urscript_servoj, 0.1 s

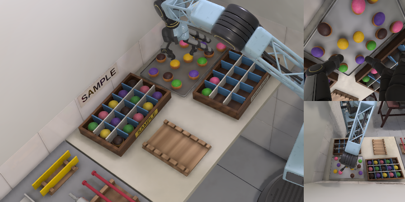R joints -17 45 -43 86 25 66 119, 761 -149 107, -12 -7 -99, -85 -52 14, 64, tips 0 -44 176, 30 125 157, 0 42 178, -30 125 157. Torso joints 438. Base. Camera 39 1065 1508, 39 -51 -77, -87 -48 -13
servoj([-0.3035, 0.7805, -0.7566, 1.5000, 0.4380, 1.1597, 2.0763])
rq_move(149)
set_thumb([0.000, -0.044, 0.176])
set_index([0.030, 0.125, 0.157])
set_middle([0.000, 0.042, 0.178])
set_ring([-0.030, 0.125, 0.157])
set_torso([0.438])
set_base([0.000, 0.000, 0.0000])

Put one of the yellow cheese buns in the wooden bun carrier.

servoj([-0.2489, 0.8417, -0.7205, 1.4103, 0.4992, 1.1527, 2.0897])
rq_move(147)
set_thumb([0.000, -0.045, 0.176])
set_index([0.030, 0.124, 0.157])
set_middle([0.000, 0.043, 0.178])
